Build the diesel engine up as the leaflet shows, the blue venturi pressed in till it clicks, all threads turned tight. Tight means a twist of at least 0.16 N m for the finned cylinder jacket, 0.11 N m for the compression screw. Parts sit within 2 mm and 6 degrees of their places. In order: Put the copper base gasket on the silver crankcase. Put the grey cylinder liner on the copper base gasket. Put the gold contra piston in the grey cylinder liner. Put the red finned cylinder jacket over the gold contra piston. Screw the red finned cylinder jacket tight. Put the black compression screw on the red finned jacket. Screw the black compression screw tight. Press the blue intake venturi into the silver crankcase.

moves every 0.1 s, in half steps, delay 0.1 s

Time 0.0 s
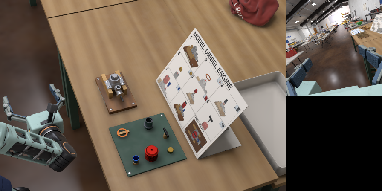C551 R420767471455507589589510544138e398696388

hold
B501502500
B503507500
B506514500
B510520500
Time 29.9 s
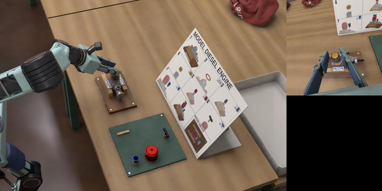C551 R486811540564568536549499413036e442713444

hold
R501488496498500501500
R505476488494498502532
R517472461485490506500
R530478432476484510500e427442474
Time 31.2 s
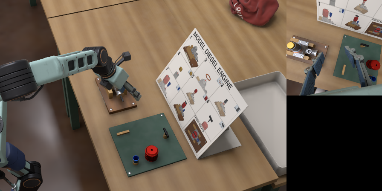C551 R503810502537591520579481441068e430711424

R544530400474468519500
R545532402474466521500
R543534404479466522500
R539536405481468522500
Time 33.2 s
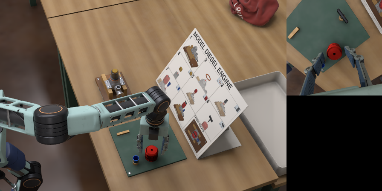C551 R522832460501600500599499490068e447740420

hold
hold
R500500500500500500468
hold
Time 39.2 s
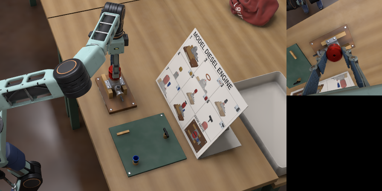C551 R487812542500600499503501600048e458734460

R499502502499612498500
R499502502499610498500
R501502502502610499500
R501502502502612499500
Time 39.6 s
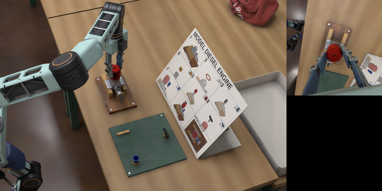C551 R487812541501600499576500565048e455728462

R499502502502612499500e487476507
R499502502501610498500
R499502502501612498500
R499502502499608498500
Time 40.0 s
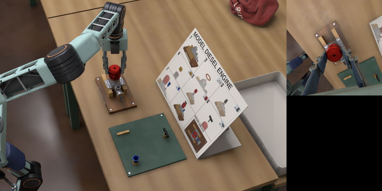C551 R487812541501600500599499487048e452723464

R499502502500612500500
R499502502500612500500
R499502502499612498500
R499502502499612498500
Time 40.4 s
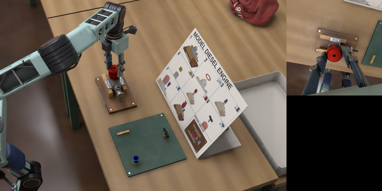C551 R487812541501600500565499424048e449718467

R499502502500610500500
R499502504500608500500
R499502504500612500500
R499502504502612499500e482482519
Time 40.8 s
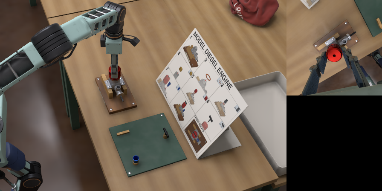C551 R487812541501600499478499402048e443711473

R499502502502612499500
R499502502502612499500
R499502504500612500500e488488516
R499502504499610498500e492494510
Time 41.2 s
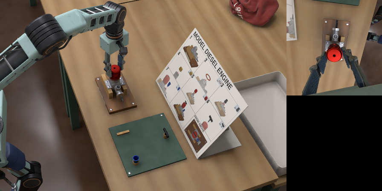C551 R487812541501600499413500451048e440708477

R499502502501612498500
R499502502502608499500
R499502502502590499500
R499504504500570500500e481488523
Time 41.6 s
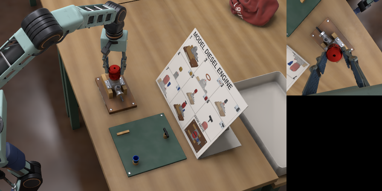C551 R487812541501600500404501529048e437705480

R499502504500540500500
hold
hold
R499504502500498500510
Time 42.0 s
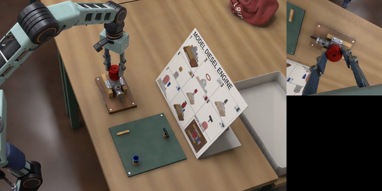C551 R488812541501600499415501552048e435704483

hold
R499502502
hold
R500498500500494500500
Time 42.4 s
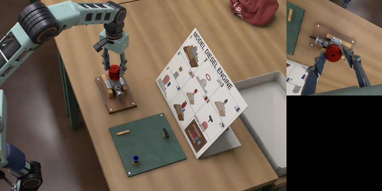C551 R487812542500600500414501552058e435705483

R500500500500466500500
R499500498500432500500
R501500498500410500500
R501500498500400500500
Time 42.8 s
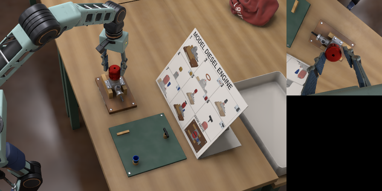C551 R487812542501600500402501519058e437706480

R500500500500398500500
R500500500500394500500
R500502500500394500500
R500500500498396501500
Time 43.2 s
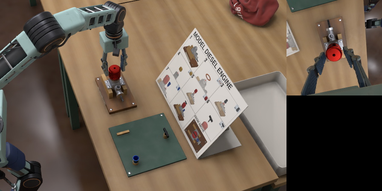C551 R487812542501600500417501445058e441709475

R500500500498398501500
R500500500500394500500
R502500499500396500500
R500500500500396500500
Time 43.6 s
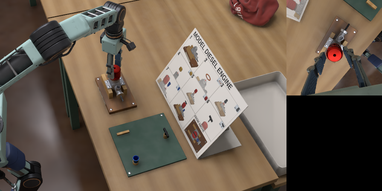C551 R487812542501600499481500402058e445713471

R500500500500398500500
R499502498500396500500
R500500500500396500500
R500500500500394500500
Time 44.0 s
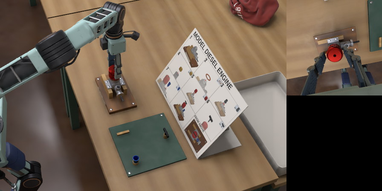C551 R487812542501600500555499416058e449718466

R500500500500396500500
R500502500498396501500e521534484
R500502500498394501500
R502500499500394500500
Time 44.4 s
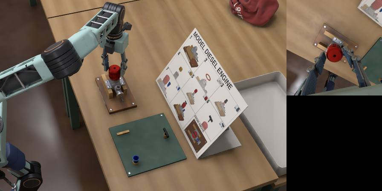C551 R487812542501600499598499480058e453725463

R500500500500394500500
R500500500500396500500
R500502500498396501500
R500500500498396501500
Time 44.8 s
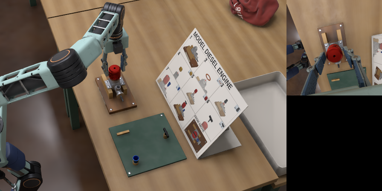C551 R487812542501600500583499555058e456730461

R500500500500396500500
R500500500500396500500e512530491
R499500498500396500500
R500502500498394501500
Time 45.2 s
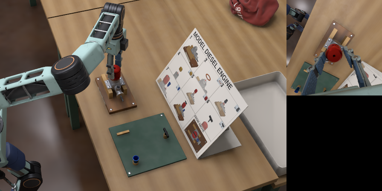C551 R487812542501600500519500598058e458736459

R500502500498396501500
R500500500500396500500
R500500500500396500500e509526496
R500500500498396501500
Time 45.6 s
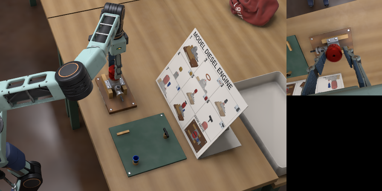C551 R487812542501600500445501584058e460741458

R500502500498410501500
R500500500500432500478
R500500500500462500500
R500500500500486500500
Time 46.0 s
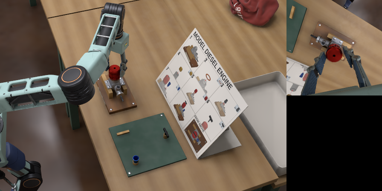C551 R487812542501600500407501538055e461743458

hold
hold
hold
hold
R500500500500536500500
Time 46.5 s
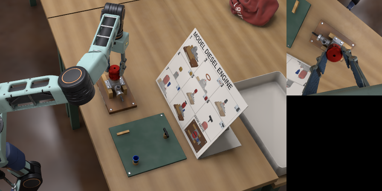C551 R487812542501600500406501535047e461743458

R500500500500572500500e496488501
R500500500500592500500
R500500500500598500500
R500500500500602500500e494482502
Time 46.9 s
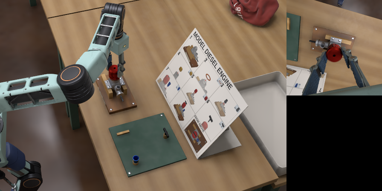C551 R487812542501600499431501572047e460741458

R500500500500606500500
R499500502500606500500
R499500502499606498500
R499500502501604498500e491478504
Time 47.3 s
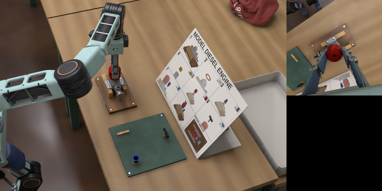C551 R487812542500600499511501599047e458735460

R501500502502604499500
R501500502502604499500
R499500502502604499500
R499500502502606499500
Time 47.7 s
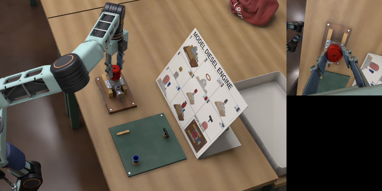C551 R487812541501600499571500570047e456731461

R499500502501604498500
R499500502499606498500
R499500502499606498500e488478511
R499500502501602498500
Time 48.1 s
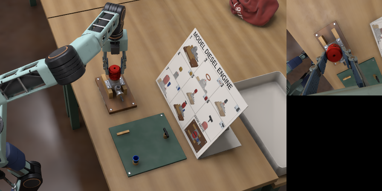C551 R487812541500600499599500489047e453724463

R499500502501602498500
R499500504500604500500
R499500504500606500500
R499500504500604500500
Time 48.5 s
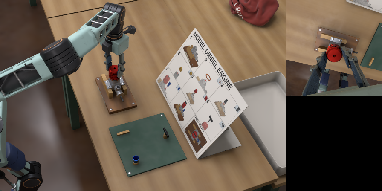C551 R487812541501600500570499429047e450720465

R499500502500606500500
R499500502500604500500
R499500502499604498500
R499500504499606498500
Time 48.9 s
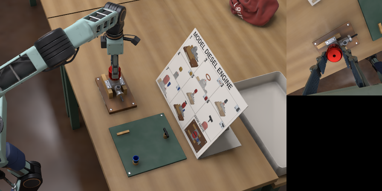C551 R487812541500600499490499401047e445713471

R499500504500606500500
R499500502502606499500
R499500502502604499500
R499500502500604500500
